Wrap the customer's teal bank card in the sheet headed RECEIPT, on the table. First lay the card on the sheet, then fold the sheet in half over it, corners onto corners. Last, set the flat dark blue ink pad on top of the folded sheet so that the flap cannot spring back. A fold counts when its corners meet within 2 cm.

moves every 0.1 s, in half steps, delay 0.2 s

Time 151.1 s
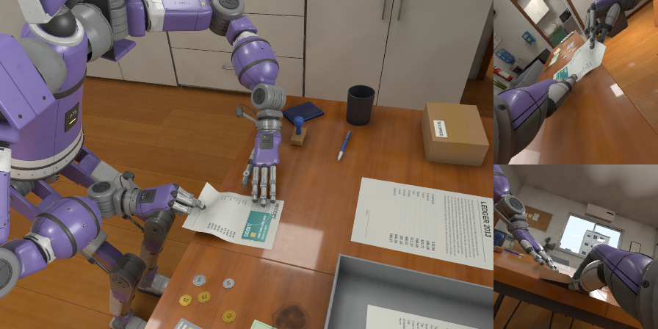C541 R458671411575565506564429471000t515540626i516553626m506543570r490541561e371642350 L497683441505599490514509599030t555396574i527357597m504346601r482355597e476602528

R542446492508500537500e558476479
R547452491508500537500e568474486 Lm500511511
R551460489508500537500e573472489
R558468486508500537500e576470492
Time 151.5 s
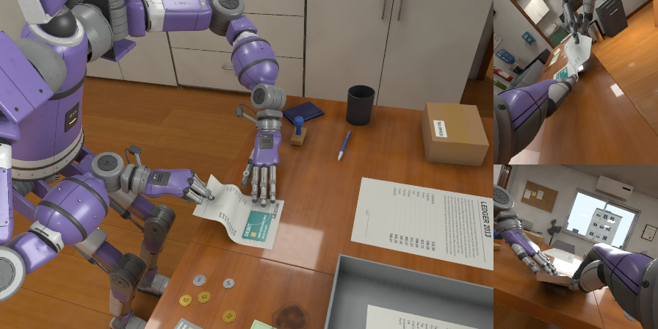C541 R466660409556582511580450468000t515540625i516553626m506543569r490541561e382637346 L497683441505599490514509599030t555396574i527357597m504346602r482355597e476602528

R558478486508498537500e574468498
R560486488510500538500e572468501
R560494488510500538500
R558502486508500537500
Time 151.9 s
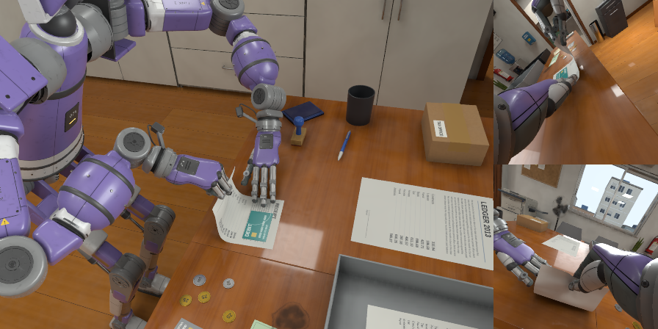C541 R478655406532593517591475466000t515540625i516553626m506543569r490541561e398631344 L497683441505599490514509599030t555396574i527357597m504346602r482355597e476602528

R554510489508500537500 Lm501512511
R551516489508500537500
R550520488509500536500
R546528490508500535500
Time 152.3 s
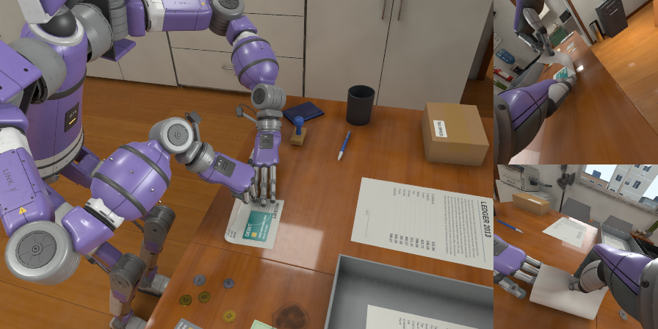C541 R489657404505597524594504465000t515540625i516553626m506543569r490541561e411626348 L497683441505599490514509599030t555396574i527357597m504347602r482355597e476602528

R540534491508500535500
R533540494508500535500
R528542495506500531500
R519540496504500519500e526496523 Lm500511511
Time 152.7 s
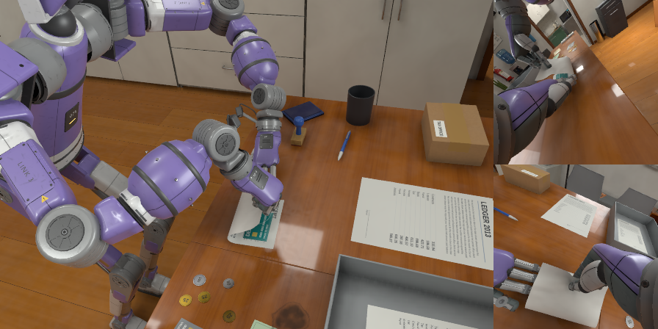C541 R496664402480593530589530466000t515540625i516553626m506543569r490541561e421624355 L497683441505599490514509599029t555396574i527357597m505347602r482355597e476602528

R512536496502500508500
R507526497501500503500
R503518499 L499508504m500511511
L499498504
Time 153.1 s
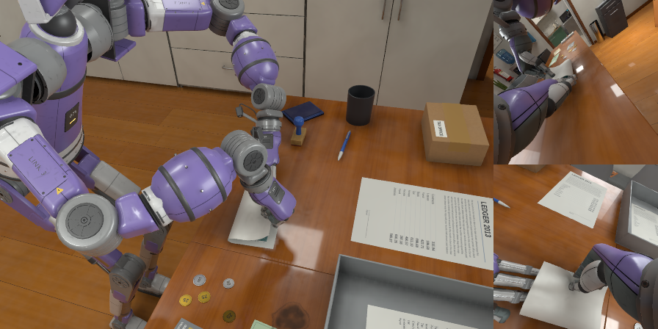C541 R499671401470590532586540467000t515540625i516553626m506543569r490541561e425624358 L497683441505599490514509599030t555396574i527357597m504347602r482355597e476602528

R500504500 L499486504
L501482506
L501484506m501505505
L503490514m500501501
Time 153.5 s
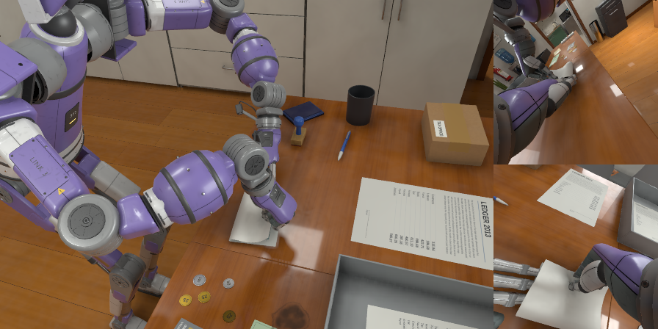C541 R499672402470590532586540467000t515540625i516553626m506543569r490541561e425625359 L497680441504600492514508599026t555396574i527357597m504354610r482355597e476600529

L505494528m500496496
L504492551500490500500m500493493
L499490565500482500500m500492492
L497494547500488500500
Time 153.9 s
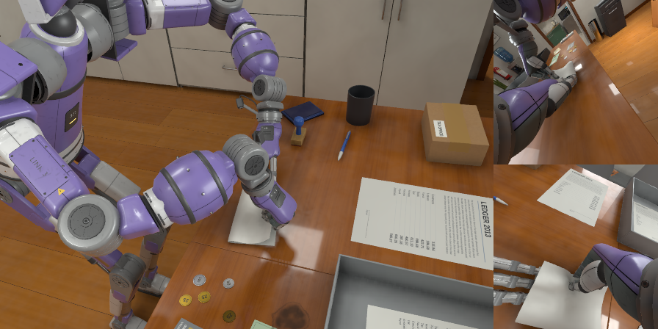C541 R499672402470590532586540467000t515540625i516553626m506543569r490541561e425625359 L498678448505600493511507599027t555396574i527357597m505352608r482355597e474598534

L499498516500496500500m500497497
hold
R500500500
hold
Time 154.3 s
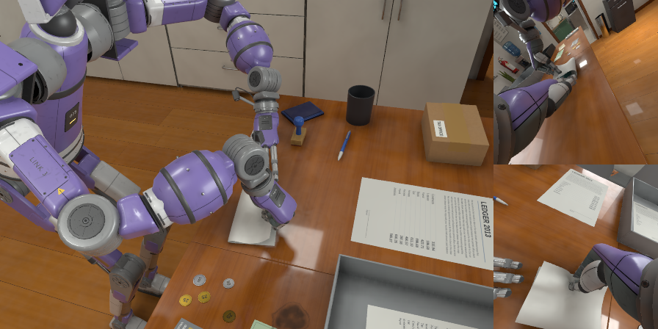C541 R499672401470590532586540467000t515540625i516553626m506543569r490541561e425625359 L498677454505600493506507600030t555396574i527357597m505346602r482355597e471597539

R501500503500494500500
R501500506500488500500
R500500507500486500500
R500500507500488500500
R499500504500492500500
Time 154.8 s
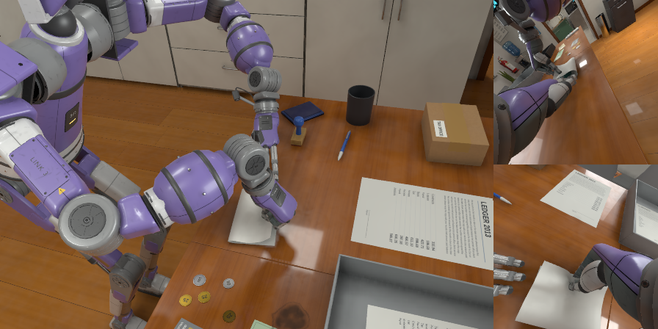C541 R499672402469590530587540472000t515540625i516553626m506543569r490541561e426625359 L498678454505600493506507600030t555396574i527357597m505346602r482355597e471596539

hold
hold
hold
Le502496497
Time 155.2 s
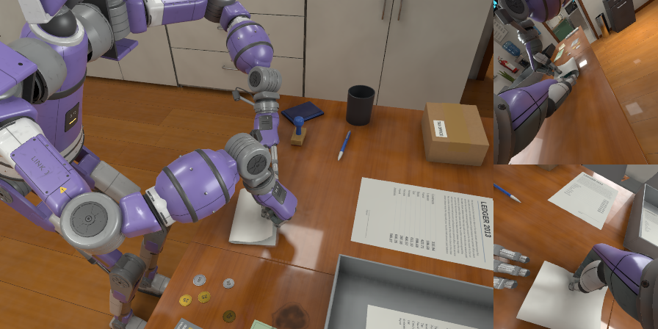C541 R499672403467590529589540477000t515540625i516553626m506543569r490541561e426625359 L498677454505600493506507600030t555396574i527357597m505346602r482355597e471596539

Le510478490
Le515466481
Le515464479
Le514464480
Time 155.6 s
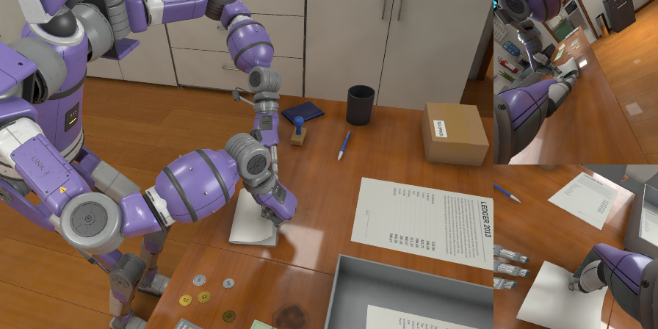C541 R499672403467590529589540476000t515540625i516553626m506543569r490541561e426625359 L498678454505600493506507600030t555396574i527357597m505346602r482355597e472592537

Le514466476
Le512470479
L503498499e510472478
Le508474481
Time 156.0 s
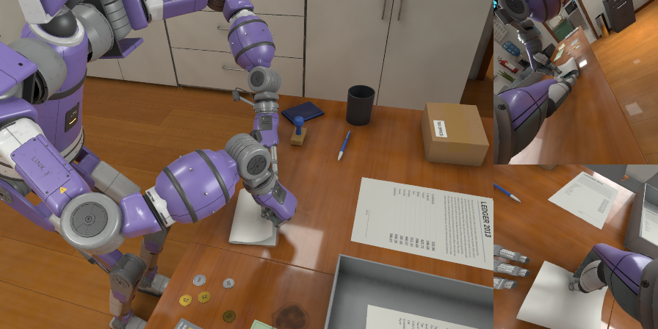C541 R499672403467590529589540476000t515540625i516553626m506543569r490541561e426625359 L498677453505600493506507600030t555396574i527357597m505346602r482355597e475585533

Le508478481
Le507480483
Le507478483
L495496497494496501500
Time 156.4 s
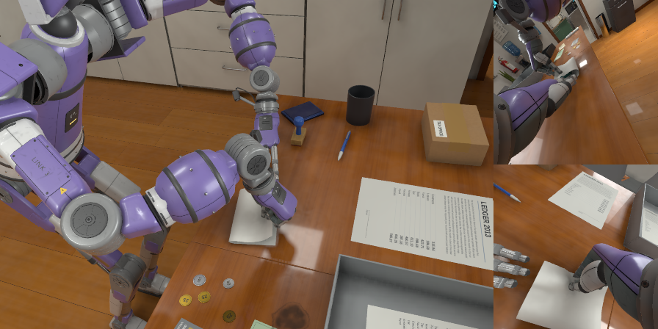C541 R499672403467590529589540476000t515540625i516553626m506543569r490541561e426625359 L498678454505600493506507600030t555396574i527357597m505346602r482355597e476580529

L486496495486490503500
L475490490480482501500
L465484481481476499500
L454482471484472501500
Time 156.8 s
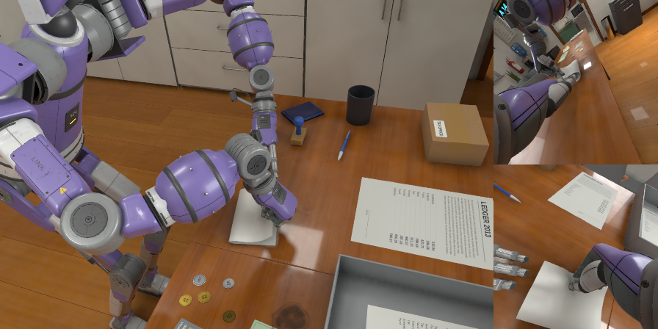C541 R499672403467590529589540476000t515540625i516553626m506543569r490541561e426625359 L495676452505599485499515599030t555396574i527357597m505346602r482355597e474582534

L447486464489472502500
L444490461494474501500
L442492457499472502500e513512477
L442494457502472504500e517520468
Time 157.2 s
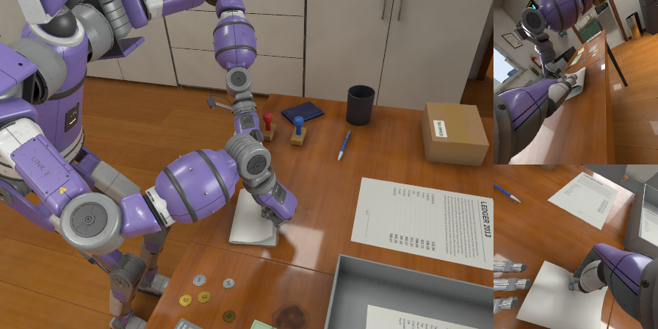C541 R499672403467590529589540476000t515540625i516553626m506543569r490541561e426625359 L484673445508597478478523595030t555396574i527357597m505346602r482355597e473584536

L444496459508472506500e522524457
L447500461513472509500e525530447
L450508463515472510500e524540441
L462522474512480508500e515548454
